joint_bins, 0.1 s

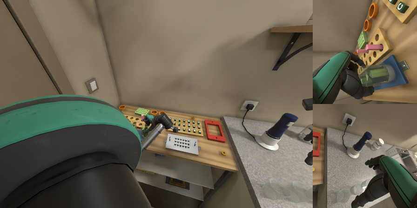R joints 83 36 -75 96 -126 81 -122, 562 -92 300, 0 0 -100, 100 0 0, 96, tips 15 -12 123, 21 106 124, 4 106 125, -13 107 122, -28 104 102. L joints -7 13 12 114 -38 -99 19, 303 480 94, -49 39 -78, -63 -78 0, 35, tips 14 -12 124, 16 -80 125, 6 -45 62, -10 -43 56, -22 -42 51. Torso joints 414. Base. Head 51 34. Camera 60 69 612, 52 64 -57, 78 -63 -1

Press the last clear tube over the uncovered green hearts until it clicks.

128 128 128 128 128 128 128 255 128 128 128 128 128 128 128 128 128 128 128 128 128 128 128 128 128 128 127 128 128 128 95 128 132 128 128 124 128 128 128 128 128 128 128 128 128 128 128 128 128 128 128 128
